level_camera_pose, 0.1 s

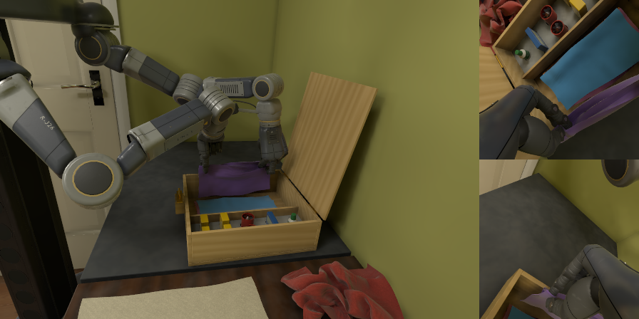R -86 349 738, 0 100 0, -21 0 98, 2, tips 15 26 124, 19 40 121, 7 45 63, -10 43 56, -22 42 51. L 92 347 762, -2 83 55, -25 -54 80, 0, tips 12 -44 121, 26 -47 124, 6 -63 123, -10 -43 56, -22 -42 51. Base. Camera 469, 2 40 92, 100 -5 0
R479587434500600500479500598002t500500500i500500500m500500500r500500500l500500500 L523587440498583555475446580000t500500500i500500500m500500500r500500500l500500500 B500500500

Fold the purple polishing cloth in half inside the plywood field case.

R479589432500600500479500598000t502514497i501493496m500499501l501499500 L523590440498583555475446580000t506486494i493511494m500504499l501500500
